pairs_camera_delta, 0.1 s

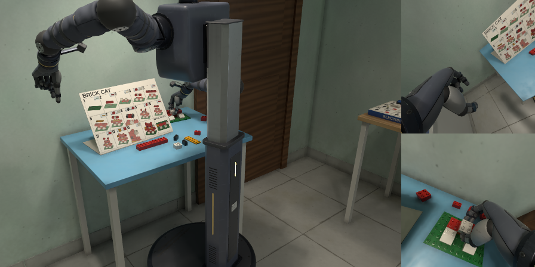R -158 -133 2061, -21 94 26, -51 -33 79, 30, tips 14 23 125, 23 68 125, 5 68 125, -10 43 56, -21 42 51. L -497 -126 1208, 1 92 39, 58 31 -75, 31, tips 15 -15 124, 15 -78 125, 6 -43 74, -10 -40 66, -21 -40 59. Base. Camera 722, -1 -92 -39

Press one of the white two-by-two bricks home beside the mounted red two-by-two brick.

R: position x=+1 y=-8 z=-4 rotation rx=+0.0 ry=+0.5 rz=+0.2 grip=+9 thumb thumb_x=+0 thumb_y=-7 thumb_z=+0 index index_x=+0 index_y=+8 index_z=+0 middle middle_x=+0 middle_y=+8 middle_z=+0 ring ring_x=+0 ring_y=-1 ring_z=+1 little little_x=+0 little_y=+0 little_z=+1 | L: position x=+0 y=+0 z=+0 grip=+1 thumb thumb_x=+0 thumb_y=+0 thumb_z=+0 index index_x=+0 index_y=+0 index_z=+0 middle middle_x=+0 middle_y=+0 middle_z=+0 ring ring_x=+0 ring_y=+0 ring_z=+0 little little_x=+0 little_y=+0 little_z=+0 | base forward=+0 left=+0 turn_left=+0.0
